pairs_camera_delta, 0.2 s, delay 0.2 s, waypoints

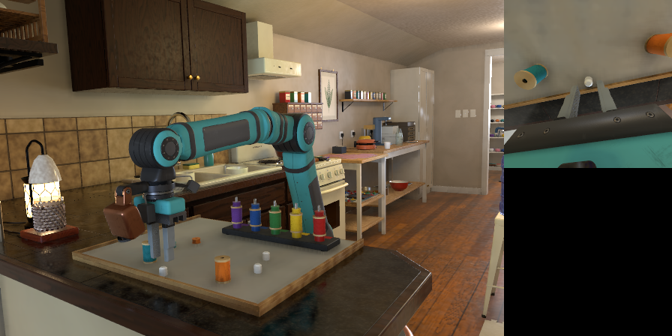R -190 181 894, 4 99 12, 80 4 -60, 32. Camera 337, -4 -99 -12

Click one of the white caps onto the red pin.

position x=+1 y=+3 z=-1 rotation rx=+0.2 ry=-0.4 rz=+0.1
